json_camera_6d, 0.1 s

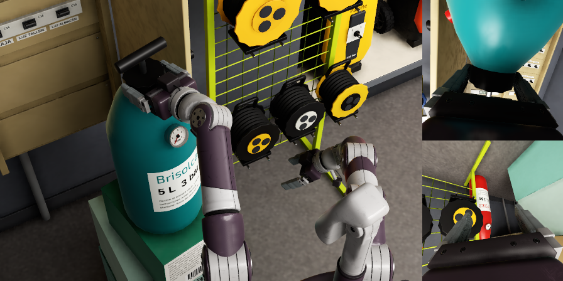R 256 107 2284, -66 29 69, -30 74 -60, 94. L -137 -130 1494, -61 -41 67, -77 52 -38, 92. Camera 2363, -2 -63 -78
{"right": {"position": [0.256, 0.107, 2.284], "rotation": [0.688, 0.602, 0.405, -0.297, 0.743, -0.600], "gripper": 0.094}, "left": {"position": [-0.137, -0.130, 1.494], "rotation": [0.193, 0.748, 0.635, -0.766, 0.519, -0.379], "gripper": 0.092}}

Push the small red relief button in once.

{"right": {"position": [0.257, 0.107, 2.284], "rotation": [0.688, 0.602, 0.405, -0.297, 0.743, -0.600], "gripper": 0.094}, "left": {"position": [-0.136, -0.132, 1.489], "rotation": [0.183, 0.741, 0.646, -0.767, 0.519, -0.378], "gripper": 0.082}}
